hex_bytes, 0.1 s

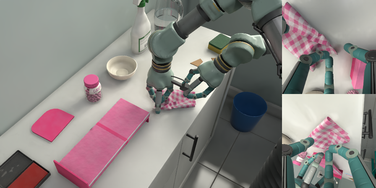R 168 746 689, -59 81 -5, 15 5 -99, 24, tips 0 -45 146, 7 4 146, -7 4 146. L 65 755 664, 0 100 -5, -11 -5 -99, 25, tips 0 45 147, 7 -3 146, -7 -3 146. Camera 1593, 0 74 68, 100 0 0

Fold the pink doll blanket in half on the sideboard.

800800800800800800D828008008008008008008008008007FB80284580E7FE800D70800800800800800800800800800
